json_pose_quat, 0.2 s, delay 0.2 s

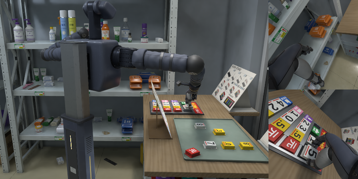R 514 -385 59, 0 0 -100, 84 54 0, 38, tips 15 19 124, 24 72 125, 6 73 125, -10 43 56, -22 42 51. L 384 325 329, 0 0 -100, -100 0 0, 96, tips 15 12 123, 21 -106 124, 4 -106 125, -12 -107 122, -28 -104 102. Base. Camera -928 -967 571, 79 56 -26, 58 -81 0
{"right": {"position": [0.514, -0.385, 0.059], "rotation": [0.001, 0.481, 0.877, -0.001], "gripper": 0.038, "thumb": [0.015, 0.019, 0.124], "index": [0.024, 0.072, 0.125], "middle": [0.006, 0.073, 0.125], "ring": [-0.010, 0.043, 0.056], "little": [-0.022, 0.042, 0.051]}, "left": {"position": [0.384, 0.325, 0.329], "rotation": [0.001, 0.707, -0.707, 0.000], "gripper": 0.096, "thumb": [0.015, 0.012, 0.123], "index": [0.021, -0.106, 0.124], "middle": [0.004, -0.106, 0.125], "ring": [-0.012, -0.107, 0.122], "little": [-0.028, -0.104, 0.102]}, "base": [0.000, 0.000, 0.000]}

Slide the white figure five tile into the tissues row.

{"right": {"position": [0.514, -0.382, 0.058], "rotation": [0.000, 0.473, 0.881, 0.003], "gripper": 0.023, "thumb": [0.018, 0.048, 0.116], "index": [0.022, 0.057, 0.122], "middle": [0.006, 0.059, 0.121], "ring": [-0.010, 0.044, 0.055], "little": [-0.021, 0.042, 0.051]}}
